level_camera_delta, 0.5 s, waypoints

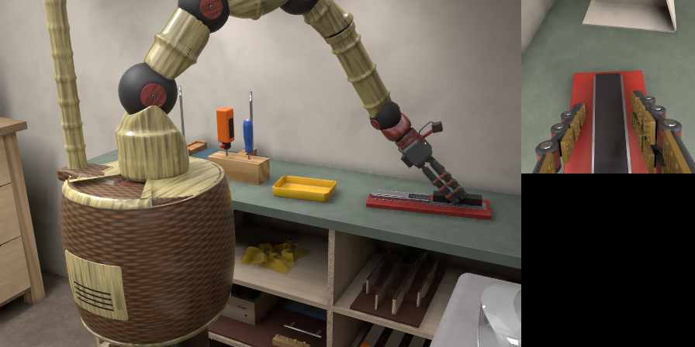R 512 524 1336, 67 70 -23, -32 0 -95, 54. Base. Camera 1398, -1 33 94, 100 2 0

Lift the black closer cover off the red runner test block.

R500500500500500500456
